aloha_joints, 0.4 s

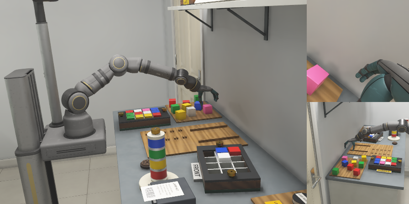R joints -24 54 -33 64 62 23 -30, 724 95 1012, 24 16 -96, 97 -2 24, 63, tips 13 1 104, 18 77 106, 4 77 105. Torso joints 594. Base. Camera 221 -1433 1493, 13 95 -28, 99 -16 -7
[-0.425, 0.945, -0.581, 1.116, 1.088, 0.395, -0.523, 0.78, 0.013, 0.001, 0.104, 0.018, 0.077, 0.106, 0.004, 0.077, 0.105, 0.594, 0.000, 0.000, 0.000]

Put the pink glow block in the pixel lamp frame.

[-0.484, 1.145, -0.633, 0.851, 1.069, 0.422, -0.284, 0.78, 0.013, 0.001, 0.104, 0.018, 0.077, 0.106, 0.004, 0.077, 0.105, 0.594, 0.000, 0.000, 0.000]
